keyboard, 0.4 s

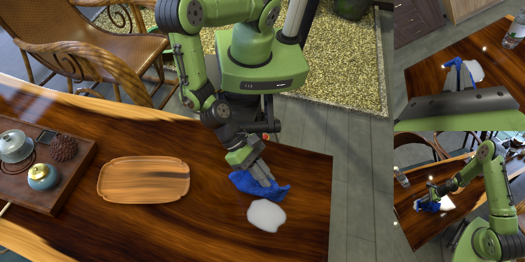R 183 695 361, 62 59 -52, -65 1 -76, 10. Camera 809, 0 80 60, 100 0 0

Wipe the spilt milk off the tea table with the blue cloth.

> d14 f21 s76 k1 e9 l1 x5
